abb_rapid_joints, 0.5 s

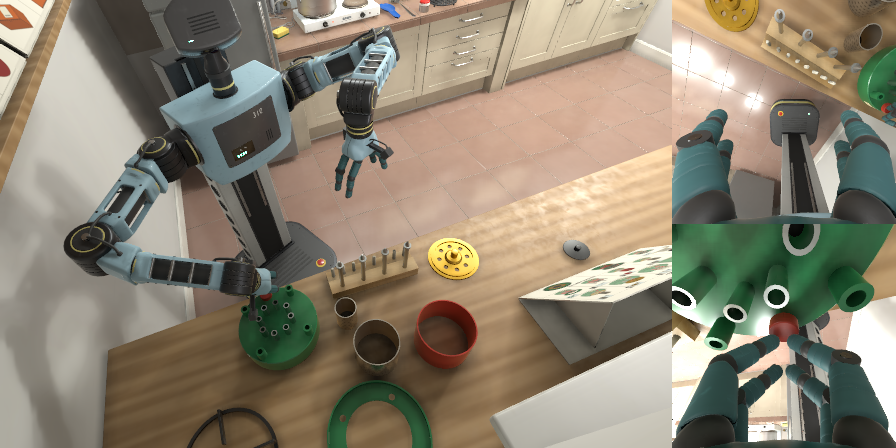R joints 89 64 -102 105 -68 82 -12, 387 -232 820, -33 28 -90, -65 -76 0, 7, tips 18 -12 130, 19 11 129, -19 9 129, -19 -9 129. L joints 118 30 -96 92 -66 97 -28, 460 95 1038, 0 0 -100, 0 -100 0, 112, tips 19 66 131, 19 -66 131, -19 -66 131, -19 66 131. Torso joints 607. Base. Camera 911 -365 1650, -49 39 -78, 70 71 -9
T_ROB_R: MoveAbsJ [88.7,63.8,-101.5,105.0,-68.4,82.4,-12.4], vmax, fine, tool0;
T_ROB_R: g_MoveTo 6.7;
T_ROB_R: Set_thumb [18.3,-11.9,130.0];
T_ROB_R: Set_index [18.6,10.9,129.3];
T_ROB_R: Set_middle [-18.6,9.2,129.3];
T_ROB_R: Set_ring [-18.6,-9.2,129.3];
T_ROB_L: MoveAbsJ [118.0,30.0,-96.3,91.9,-65.6,97.1,-27.9], vmax, fine, tool0;
T_ROB_L: g_MoveTo 111.7;
T_ROB_L: Set_thumb [18.6,66.1,131.0];
T_ROB_L: Set_index [18.6,-66.1,131.1];
T_ROB_L: Set_middle [-18.6,-66.1,131.1];
T_ROB_L: Set_ring [-18.6,66.1,131.0];
Set_torso [606.6];
Set_base [0.0,0.0,0.0];

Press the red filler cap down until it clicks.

T_ROB_R: MoveAbsJ [87.3,63.0,-102.0,103.8,-69.0,81.2,-13.2], vmax, fine, tool0;
T_ROB_R: g_MoveTo 13.4;
T_ROB_R: Set_thumb [19.2,-15.0,131.2];
T_ROB_R: Set_index [18.6,14.7,131.8];
T_ROB_R: Set_middle [-18.6,14.3,130.8];
T_ROB_R: Set_ring [-18.6,-14.3,130.8];
T_ROB_L: MoveAbsJ [117.8,29.6,-96.4,91.2,-65.6,97.2,-28.3], vmax, fine, tool0;
